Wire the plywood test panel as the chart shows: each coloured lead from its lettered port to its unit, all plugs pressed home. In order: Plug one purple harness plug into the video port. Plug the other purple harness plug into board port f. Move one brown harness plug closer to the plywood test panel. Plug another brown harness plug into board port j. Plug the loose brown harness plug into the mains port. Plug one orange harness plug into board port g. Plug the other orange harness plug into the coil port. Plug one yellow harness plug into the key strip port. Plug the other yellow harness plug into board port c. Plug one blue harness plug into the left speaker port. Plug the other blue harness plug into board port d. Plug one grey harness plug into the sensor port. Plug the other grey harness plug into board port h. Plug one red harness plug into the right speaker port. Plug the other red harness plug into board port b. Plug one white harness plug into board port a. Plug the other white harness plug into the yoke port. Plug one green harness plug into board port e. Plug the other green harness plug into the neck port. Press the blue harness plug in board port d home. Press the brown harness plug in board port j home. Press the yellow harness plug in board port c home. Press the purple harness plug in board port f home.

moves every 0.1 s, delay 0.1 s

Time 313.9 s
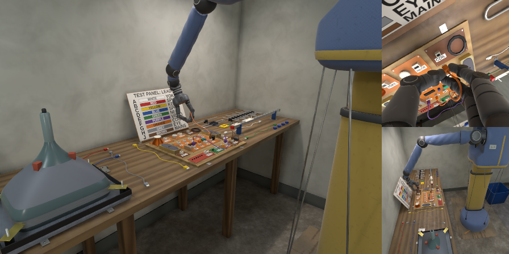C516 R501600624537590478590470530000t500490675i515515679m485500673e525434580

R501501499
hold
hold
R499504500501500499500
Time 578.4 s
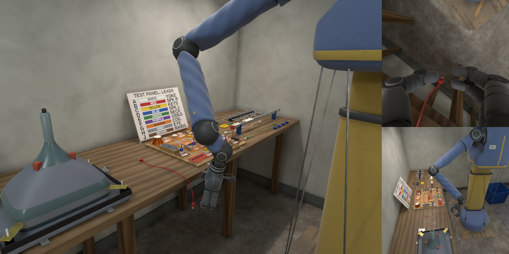C516 R522646467482595524490522403027t500474659i515524661m485524661e501493526

Rt500458521i500546520m500545520
Rt500443513i500558512m500557512
Rt500453503i500541503m500541503
hold
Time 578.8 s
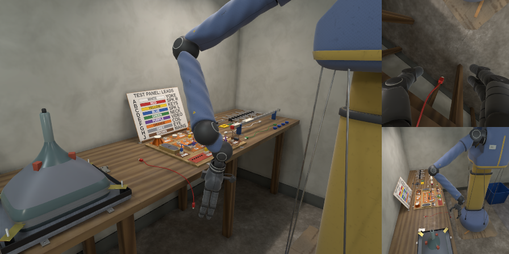C516 R522646467482595524490522403139t500418679i515581680m485581680e501493526

Rt500490497i500510498m500510498
Rt500496499
Rt500500499i500500499m500501499
R501497500500501501500t500510500i500489500m500489500
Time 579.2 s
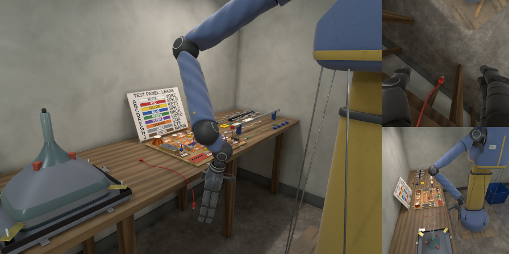C516 R522646467482595524490522403152t500409677i515590678m485590678e501493526

R501493500499504502500t500512500i500488500
R501485501497508505500t500512499i500489499m500490499e498489511
R501476502494511508500t500509499i500490499m500490499
R499468506492515510500t500507500i500489500m500489500
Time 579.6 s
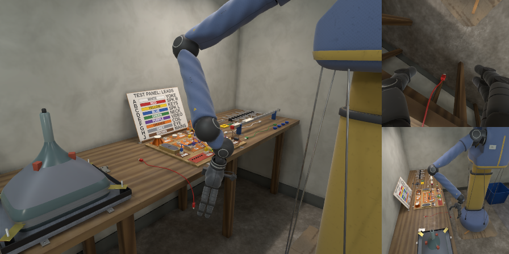C516 R522640467478595522479517404128t500424676i515574678m485575678e501490530

R497463511491519511500t500505500i500488500m500488500
R495463513490519511500t500506500i500487500m500488500
R495468514491516510500t500507500i500488500m500489500
R495476512493512508500t500508500i500488500m500488500
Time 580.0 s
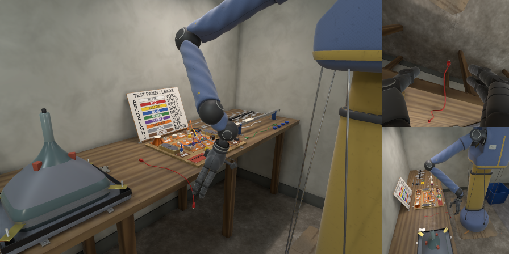C516 R519625472469594516454500411105t500431677i515559678m485560678e504480544

R497484507495508505500t500509500i500488500m500488500
R499492503497504503500t500509500i500488500m500488500
R500497501t500509500i500488500m500488500e499492504
Rt500509500i500488500m500488500
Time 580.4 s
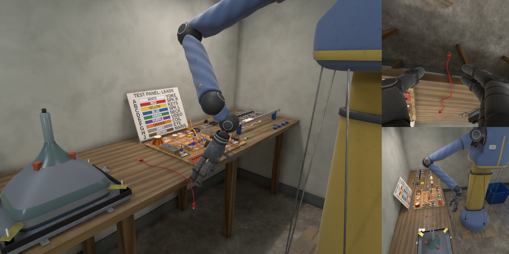C516 R518621474465593514447493415080t500442677i515545678m485546678e505476548

Rt500509500i500488500m500488500
Rt500512500i500488500m500488500
Rt500512500i500495500m500489500
Rt500512500i500495500m500495500
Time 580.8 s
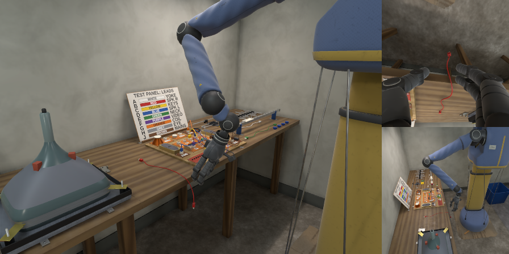C516 R518621474465593514447493415054t500455677i515532678m485532678e504476548

Rt500512500i500497500m500496500
Rt500512500i500497500
Rt500502499i500497499m500496499
Rt500502500i500499500m500499500
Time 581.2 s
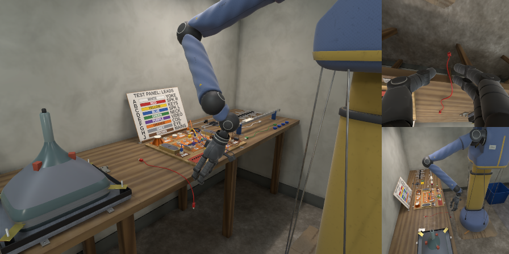C516 R518621474465593514448493415038t500467676i515528678m485527678e504476548

R501501500t500502500i500499500m500499500
R501505500t500502500m500501500
R501510500500500499500t500502500i500501500m500502500
R501520499499501497500
R500529499498502496500
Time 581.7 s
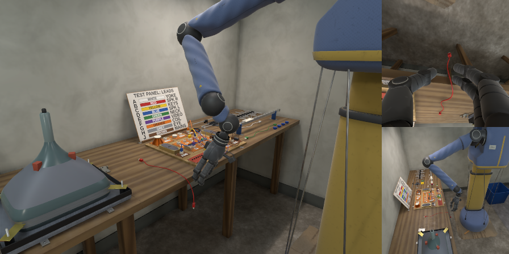C516 R518624474466593514447494415036t500469676i515528678m485528678e505477547

R498535499497501496500
R495538499497501496500e501507495
R492534499498501497500e499507493
R491526498498501498500
